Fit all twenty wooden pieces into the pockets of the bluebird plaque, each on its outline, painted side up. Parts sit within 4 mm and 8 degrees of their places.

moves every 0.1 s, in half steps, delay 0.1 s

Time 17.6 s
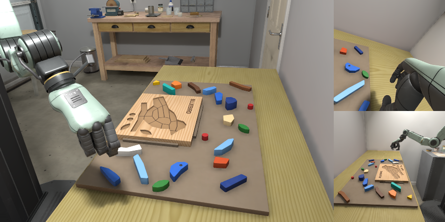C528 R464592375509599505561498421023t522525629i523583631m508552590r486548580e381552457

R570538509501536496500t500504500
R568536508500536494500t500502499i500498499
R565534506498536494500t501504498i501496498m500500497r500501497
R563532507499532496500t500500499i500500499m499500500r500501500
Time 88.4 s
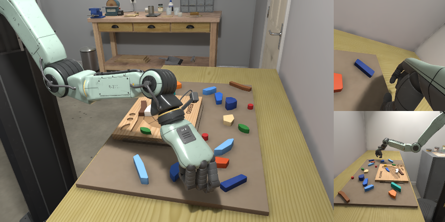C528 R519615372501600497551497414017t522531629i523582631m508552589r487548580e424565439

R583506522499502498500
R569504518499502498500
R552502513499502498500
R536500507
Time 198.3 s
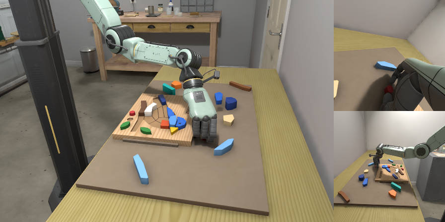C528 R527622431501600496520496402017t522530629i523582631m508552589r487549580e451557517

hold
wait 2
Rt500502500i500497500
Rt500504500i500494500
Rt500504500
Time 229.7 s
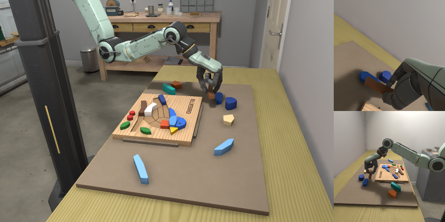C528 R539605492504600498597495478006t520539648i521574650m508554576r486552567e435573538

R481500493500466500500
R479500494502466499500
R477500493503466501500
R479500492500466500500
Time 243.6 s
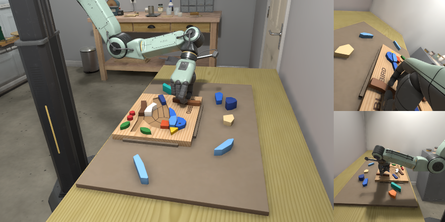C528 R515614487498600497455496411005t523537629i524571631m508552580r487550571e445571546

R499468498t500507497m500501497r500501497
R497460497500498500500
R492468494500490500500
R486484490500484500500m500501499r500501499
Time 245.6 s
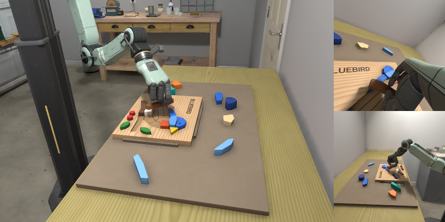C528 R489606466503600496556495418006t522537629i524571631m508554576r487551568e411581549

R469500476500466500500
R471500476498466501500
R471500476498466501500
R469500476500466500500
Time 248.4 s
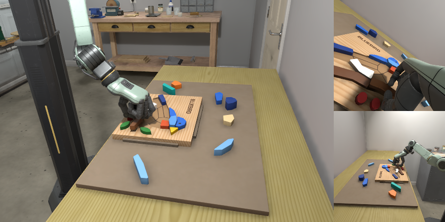C528 R471614452504600500596496473006t523538630i524571631m508554576r487551568e410578534

R500508500
R500508500
R498506501500498500500
R497506499
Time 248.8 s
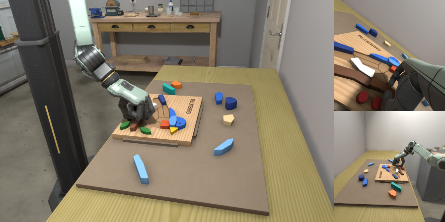C528 R471615452504600500596496474006t523537630i525570630m508554576r487551568e409578534

hold
hold
hold
R500490500
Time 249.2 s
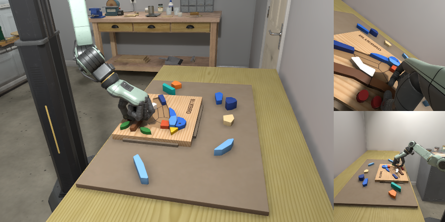C528 R471616452504600500597496474006t524537630i525570630m508554576r487551568e409578534

R500478500
R502472499t500508495
R500474500
R500484500
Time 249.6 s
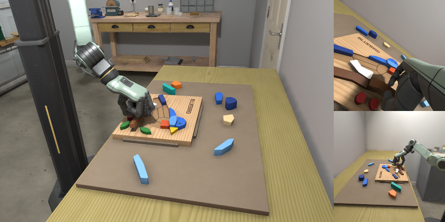C528 R471611452504600500597496474006t523537629i525571631m508554576r487551568e410578533

R500494500t500507497
hold
hold
R500500500501500502500
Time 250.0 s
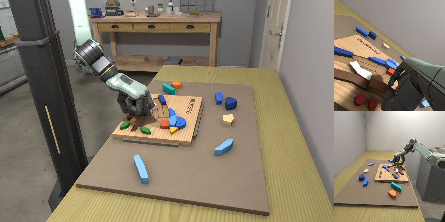C528 R471610452504600500597496474006t523537629i524571631m508554576r487551568e410578532

R504502499507500515500
R505506496512500525500
R505510496509500520500
R502510499
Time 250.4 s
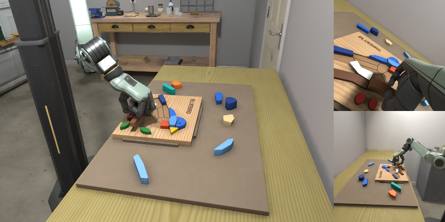C528 R471611452491599506596510474006t522537629i524571631m508554576r487551568e414576527

R499508503
R497508503
R498510501
R502510499
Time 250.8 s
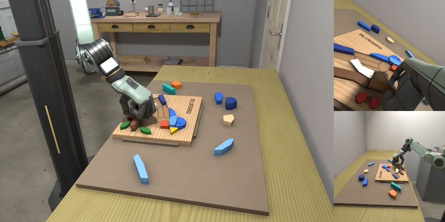C528 R471613452491599506596510474006t522537629i524571631m508554576r487551568e414576528

R503508501
R501506502
R499508503
R498510501
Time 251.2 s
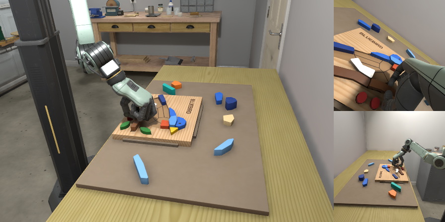C528 R471615452491599506596511474006t522537629i524571631m508554576r487551568e413576528

R499506498500498500500
R499502498
hold
hold
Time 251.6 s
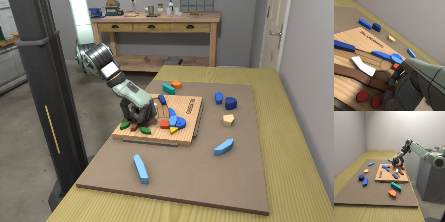C528 R471616452491599506596511475006t523537629i524571631m508554576r487551568e413576528

R500502500t500505497i500496498
R500504500t500502499i500499499
R500504500t500499500i500501500
hold
Rt500499500i500502500
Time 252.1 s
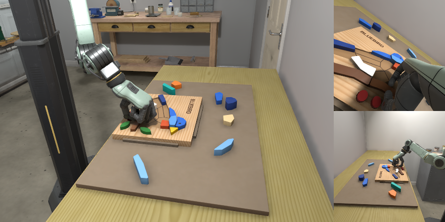C528 R471617452491599506596511475006t523537629i524571630m508554576r487551568e413576528

Rt500498500
Rt500499500m500500501r500499501
R500496500t500496500i499505500m500499506r500498506
R500490500t500494501i499508500m500498509r500497508
R500482500t500491501i499511500m500498509r500498508
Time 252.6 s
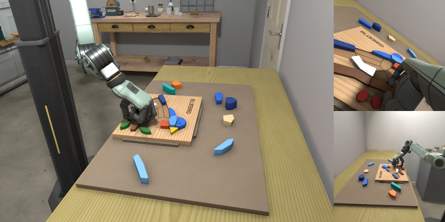C528 R471616452491599506596511475011t523534629i524575630m508553580r487550571e413576528

R503472501t499490500i498511500m500500507r500499506
R515476501t499492501i499509500m500501505r500500504
R530488501499498498500t499496499
R549496503499496496500t500499499
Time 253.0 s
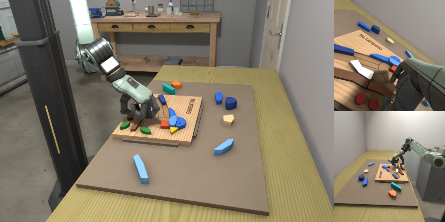C528 R473612452491599506596510475028t522523630i522588630m508552589r487548579e415575527

R567500506499496496500
R582500505499496496500
R588498507499496496500
R590498507496496495500
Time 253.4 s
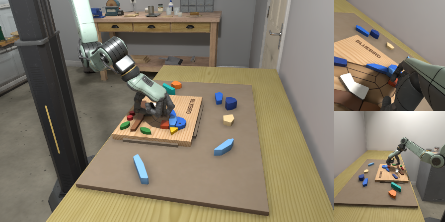C528 R489611453493600505597508478029t522523629i522589630m508553589r487548579e422573524

R592500506496494495500
R590500507496494495500
R590500507498496492500
R592500506498496492500
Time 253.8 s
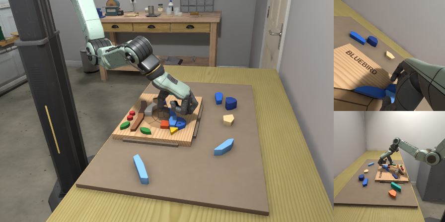C528 R509611455496600503598505482029t522523629i522589630m508553589r487548579e431569520

R592498504496496495500
R590498505496496495500
R592500506498494492500
R588500505498494492500
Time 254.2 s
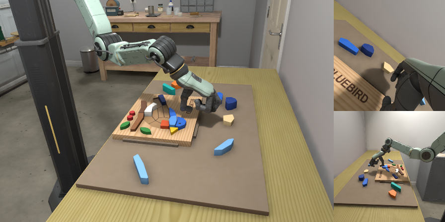C528 R530611456499600502599501486029t522523629i522589630m508553589r487548579e443561516

R582498505496496495500
R568500503496498495500
R554502504498498494500
R539506502499498496500
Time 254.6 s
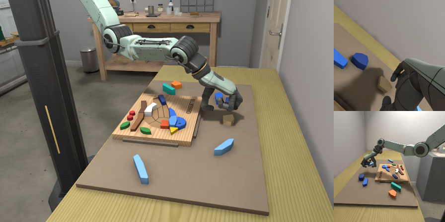C528 R547612457502600500599498489029t522523629i522589630m508553589r487548579e452554513

R525510500
R513512500
R506510500499500498500
R503508501
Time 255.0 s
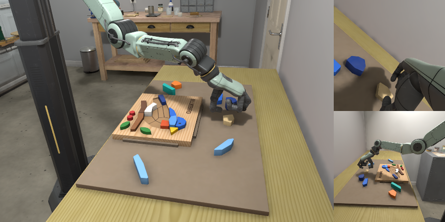C528 R552614458503600500599497490029t522523629i522589630m508553589r487548579e455551512

hold
hold
hold
R500506500
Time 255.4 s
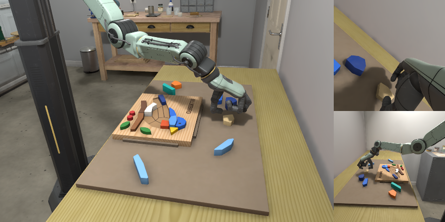C528 R552615458504600500599496490029t522523629i522589630m508553589r487548579e455551512

R500514500
R500520500
R500522500
R500518500
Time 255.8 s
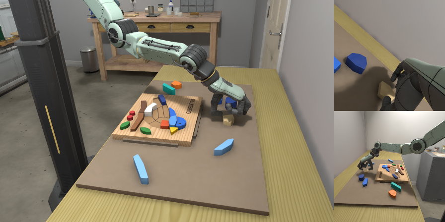C528 R552619458504600500599496490029t522523629i522589630m508553589r487548579e456550512

R500510500
hold
hold
hold
Rt500503500i500496500
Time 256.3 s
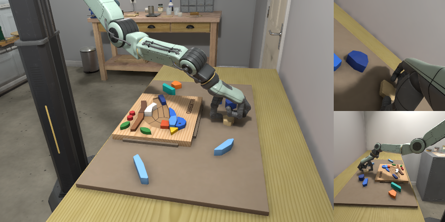C528 R552620458504600500599496490029t522523629i522589630m508553589r487548579e456550512

Rt500504500i500495500
Ri500495500
Rt500504500i500495500
Rt500504500i500495500
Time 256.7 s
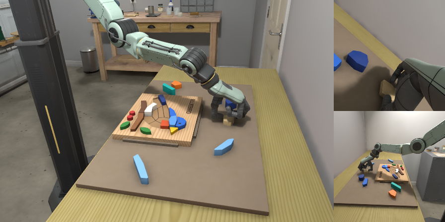C528 R552620458504600500599496490022t522527629i523583631m508553589r487548579e456550512

Ri500495500
Rt500503500i500495500
Rt500500499i500498499
Rt501502499i501496498m500500497r500500498
Rt501505498i501495497m500500496r500500496
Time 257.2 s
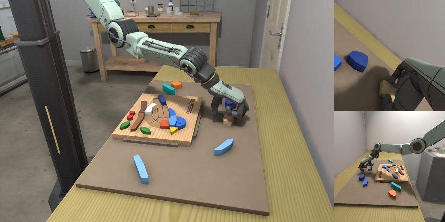C528 R552620458504600500599496490019t522528629i523581631m508553589r487548579e456550512

hold
Rt500506498i501492497m500500496r500500496
Rm500500496r500500497
Rr500500497
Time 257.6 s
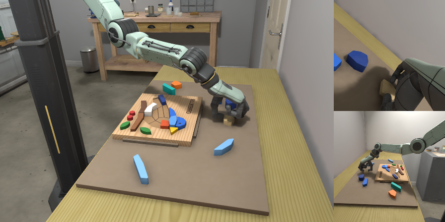C528 R552620458504600500599496490019t522529629i523581631m508553583r487548574e456550512

Rm500500496r500501497
R500496500
R500484500m500500496r500501497
R500466500
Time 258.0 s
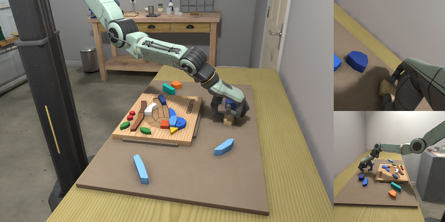C528 R552618458504600500599496490019t522529629i523581631m508553579r487549571e456550512

R500450500m500500497r500501497
R500446500
R500452500m500501498r500502498
R500468500
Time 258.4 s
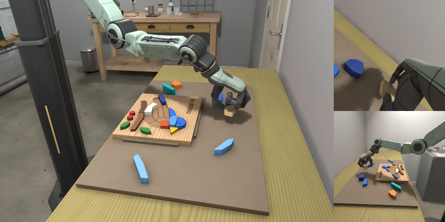C528 R552607458504600500599496490019t522529629i523581631m508553576r487551568e455551513

R500486500
hold
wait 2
R500502500
Re500490500
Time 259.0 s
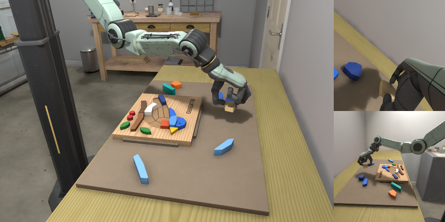C528 R552606458504600500599496490019t522529629i523581631m508554576r487552567e455551512

Re500480500
Re500474500
Re500470500
Re500464500
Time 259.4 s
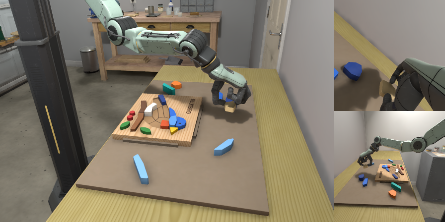C528 R552606457504600500599496490019t522529629i523581631m508554576r487552567e455546512

Re501458497
Re503456497
Re503456497
Re505454496
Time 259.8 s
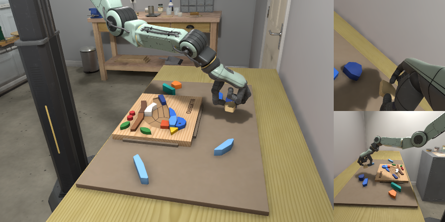C528 R552606457504600500599496490019t522529629i523581631m508554576r487552567e456536512

Re506454494
Re506458494
Re506462494
Re504468494
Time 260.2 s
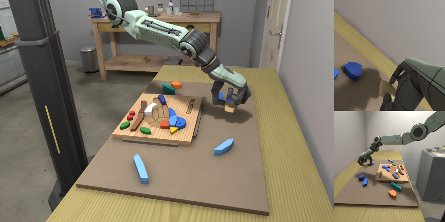C528 R552606457504600500599496490019t522529629i523581631m508554576r487552567e458526510

R500498500e503478497
Re501490497
hold
hold
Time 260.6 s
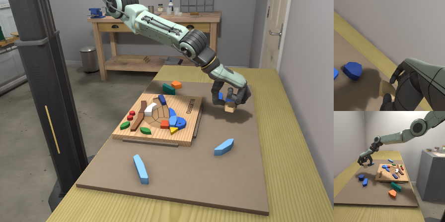C528 R552606457504600500599496490019t522529629i523581631m508554576r487552567e458523510

R496498501500504500500
R490498501500510500500
R482500502500518500500
R473500502500524500500
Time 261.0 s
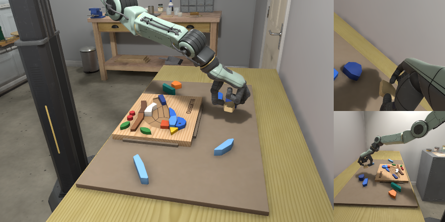C528 R551606457504600500599496484019t522529629i523581631m508554576r487552567e455528513

R468500504500530500500
R465498503500536500500
R465500503498538501500
R465500501498536501500
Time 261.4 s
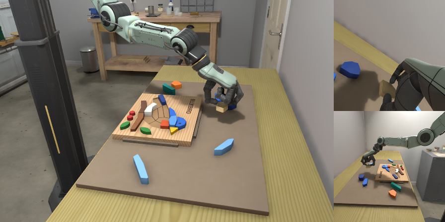C528 R544606458504600499592496460019t522529629i523581631m508554576r487552567e446539522

R463500502500536500500
R463500502500538500500
R463500503501538502500
R465500503501538502500
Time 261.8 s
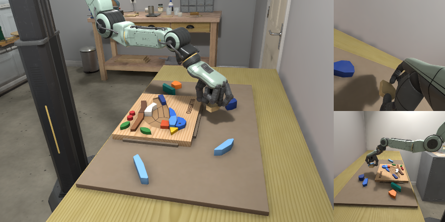C528 R535606458504600498577496436019t522529629i523581631m508554576r487552567e439546530

R465502501498536501500
R463502502499536503500
R463500503501538502500
R465500503500538500500
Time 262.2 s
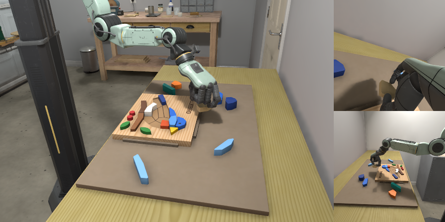C528 R527606458502600497555496417019t522529629i523581631m508554576r487552567e436549535

R465500501500538500500
R465500501501536502500
R465500503501536502500
R465500503501538502500
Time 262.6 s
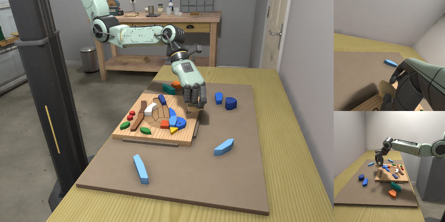C528 R519606459502600496529496404019t522529629i523581631m508554576r487552567e434550538

R463502502501538502500
R463502502501536502500
R463500503501536502500
R465500503501538502500
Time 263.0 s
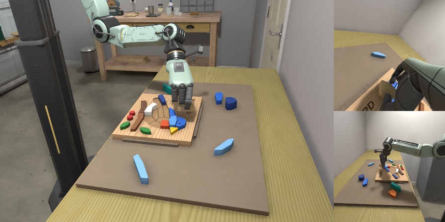C528 R510606459501600496500496400019t522529629i523581631m508554576r487552567e434551539

R465500501501538502500
R465500501501538502500
R463500502501536502500
R463500502501536502500
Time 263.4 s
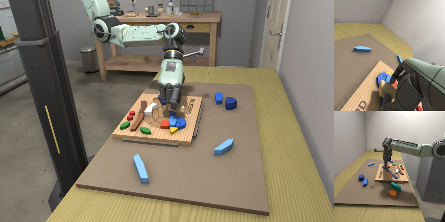C528 R502606459500600496471496404019t522529629i523581631m508554576r487552567e435550539

R465500501501538502500
R465500501500538500500
R465500501500538500500
R463500502503536501500
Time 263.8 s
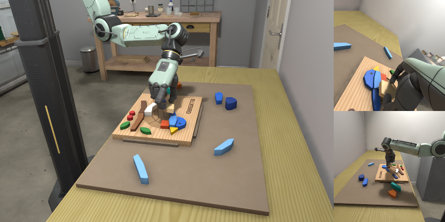C528 R494606460499600496445496417019t522529629i523581631m508554576r487552567e436549537

R463500502503536501500
R465500501501536502500
R466500500501536502500
R469500502501532502500
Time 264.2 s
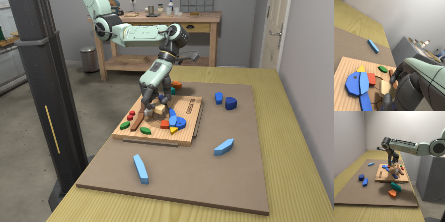C528 R486606460498600497424497435019t522529629i523581631m508554576r487552567e438548534

R475502502500526500500
R479504500500520500500
R485508500500514500500
R492512501501510502500
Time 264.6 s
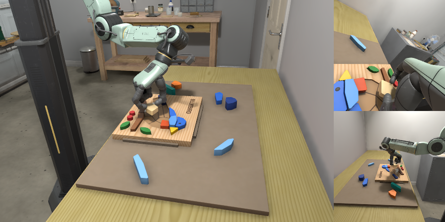C528 R480607460497600498413497451019t522529629i523581631m508554576r487552567e438547532

R496512501
R498510501
R498508501502500499500
hold
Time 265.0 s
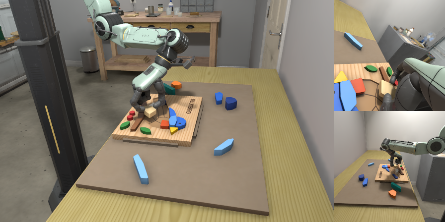C528 R479609460497600498411496454019t522529629i523581631m508554576r487552567e439547531

hold
hold
R500500500497504499500
R499502503493512498500
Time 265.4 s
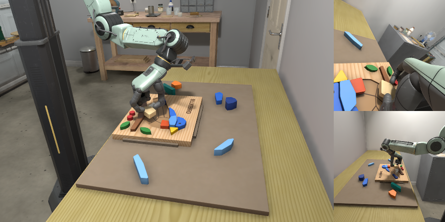C528 R479609460497600498411497454019t522529629i523581631m508554576r487552567e439547531

R497502505491518497500
R497502503490518495500
R499504503492514496500
R498508501
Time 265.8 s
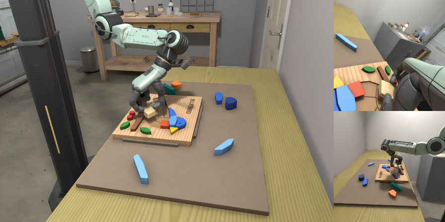C528 R479610460499600492406497466019t522529629i523581631m508554576r487552567e439547532

R500510500
R500512500
R500510500
R500510500
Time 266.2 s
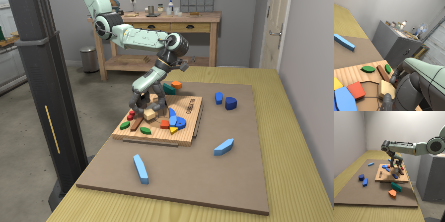C528 R479612460499600491406497467019t522529629i523581631m508554576r487552567e439546531

R500512500
R500512500
R499508503
R497504503500502500500
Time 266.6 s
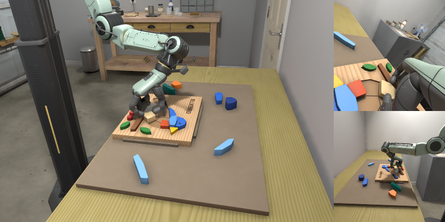C528 R479615460499600491406497467019t522529629i523581631m508554576r487552567e439546531

R495502504
Rt499506497i501493498
hold
hold
